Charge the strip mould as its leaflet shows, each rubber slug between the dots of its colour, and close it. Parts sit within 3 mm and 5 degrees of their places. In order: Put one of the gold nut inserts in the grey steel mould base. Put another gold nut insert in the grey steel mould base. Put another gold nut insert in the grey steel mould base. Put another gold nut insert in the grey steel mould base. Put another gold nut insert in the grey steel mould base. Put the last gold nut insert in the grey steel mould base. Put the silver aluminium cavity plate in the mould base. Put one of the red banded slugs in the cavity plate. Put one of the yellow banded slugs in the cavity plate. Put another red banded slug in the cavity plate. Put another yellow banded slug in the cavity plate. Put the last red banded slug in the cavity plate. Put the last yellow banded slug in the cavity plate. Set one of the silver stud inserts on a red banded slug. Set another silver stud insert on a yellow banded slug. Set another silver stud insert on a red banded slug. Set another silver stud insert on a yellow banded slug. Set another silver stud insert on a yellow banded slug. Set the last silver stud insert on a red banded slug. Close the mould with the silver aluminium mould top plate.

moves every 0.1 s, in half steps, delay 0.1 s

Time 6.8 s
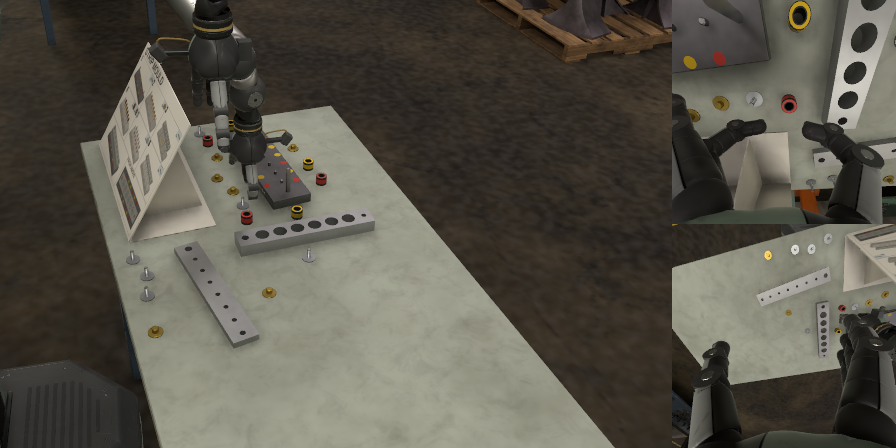C537 R454643510500600500477500597126t500425645i523574647m500574647r477574647e406557458 L460725582500600500523500403037t500528629i523398629m500474630r477397629e405612624

B513465433
B512469440
B510474449
B508480462
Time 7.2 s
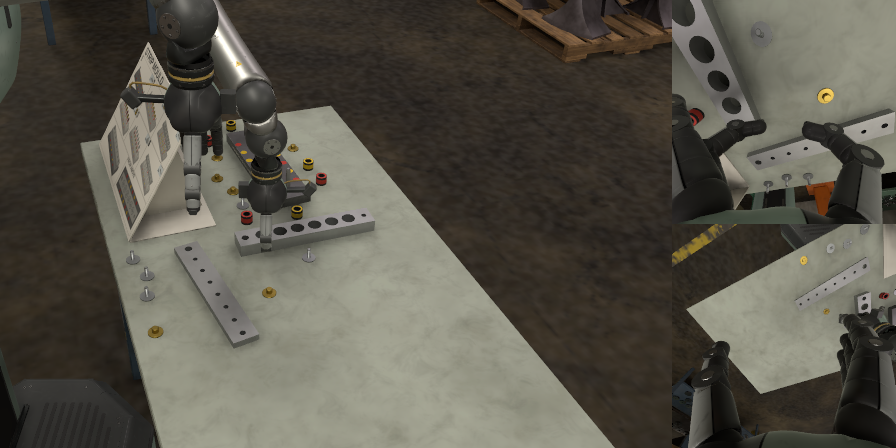C537 R452642474500600500495500600126t500425645i523574647m500574647r477574647e394557428 L471725544500600500505500400037t500528629i523398629m500474630r477398629e427612591

B505488476
hold
hold
hold
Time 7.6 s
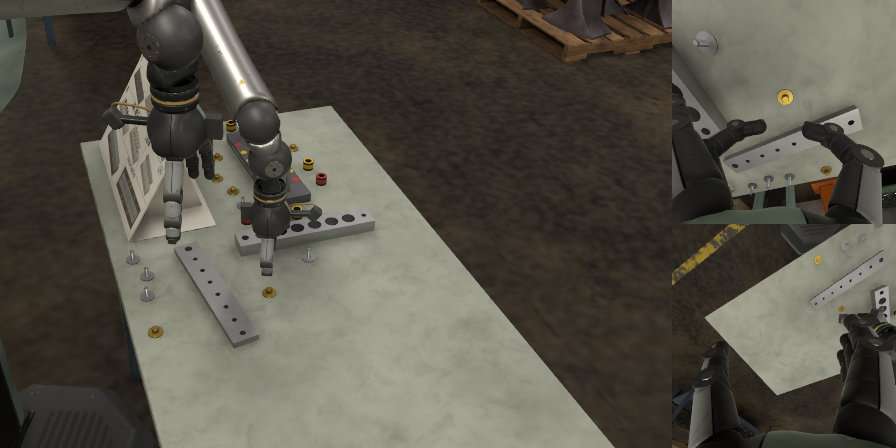C537 R449642459500600500503500600126t500425645i523574647m500574647r477574647e388557418 L474725527500600500497500400037t500528629i523398629m500474630r477398629e434612577

hold
hold
hold
hold
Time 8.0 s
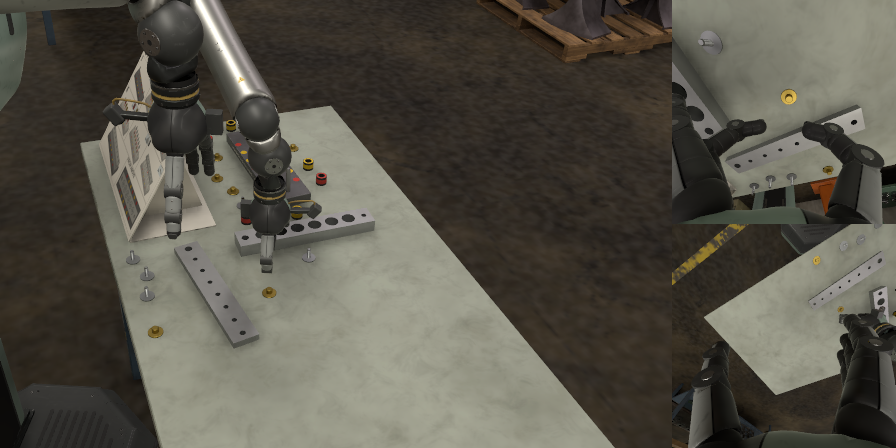C537 R449642460500600499502501600126t500425645i523574647m500574647r477574647e388557418 L474725528500600500497500400037t500528629i523398629m500474630r477398629e434612577

hold
hold
hold
hold
